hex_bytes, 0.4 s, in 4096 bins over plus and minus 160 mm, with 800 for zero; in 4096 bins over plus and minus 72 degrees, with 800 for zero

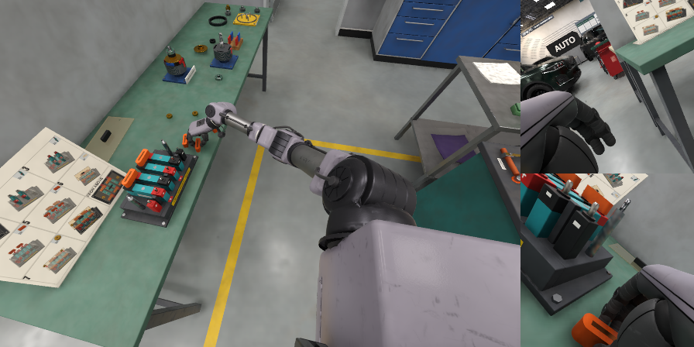R -289 707 584, -26 97 -3, -96 -26 -11, 15, tips 15 32 124, 22 62 125, 5 62 125, -11 40 62, -27 38 56. L -121 730 -325, -27 94 19, 95 29 -9, 42, tips 15 -18 124, 23 -75 125, 5 -75 125, -13 -76 122, -34 -76 109. Base. Camera 1527, 0 86 52, 100 0 0

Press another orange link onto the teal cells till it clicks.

7FE832749800800800FFF8008008008008008008008008007FF8007E37FF8077DD800800800800800800900800800800800800800800800800800800800800800800800800800
